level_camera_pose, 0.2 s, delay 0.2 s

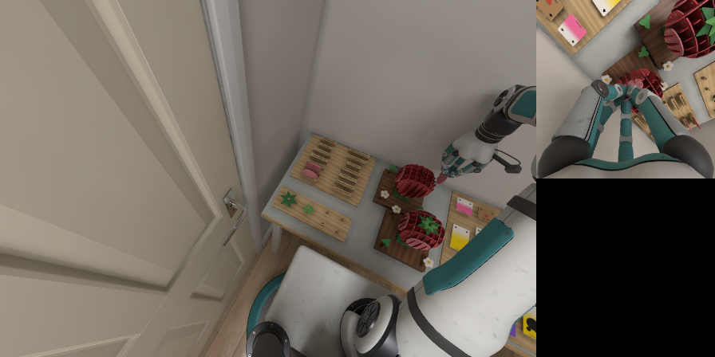R 589 622 383, 1 99 -13, -87 7 48, 11, tips 0 -12 145, 8 -2 149, 7 12 147, -8 12 146, -9 -2 147. Base. Camera 831, 0 87 50, 100 0 0
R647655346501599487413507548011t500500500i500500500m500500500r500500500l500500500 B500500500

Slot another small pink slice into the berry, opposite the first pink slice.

R648659346500598482412509547000t500503499i495505497m498494497r502496498l505504497
